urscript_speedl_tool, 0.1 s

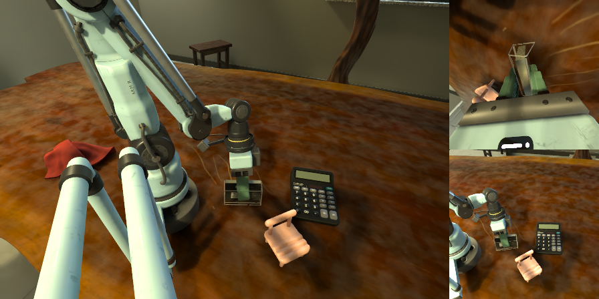R 48 443 355, 10 95 -28, 2 28 96, 28. Camera 476, 0 65 76, 100 0 0

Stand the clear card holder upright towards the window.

speedl(in_tool([-0.007, -0.019, -0.067, 0.00, 0.00, 0.00]), a=5)
rq_move(255)
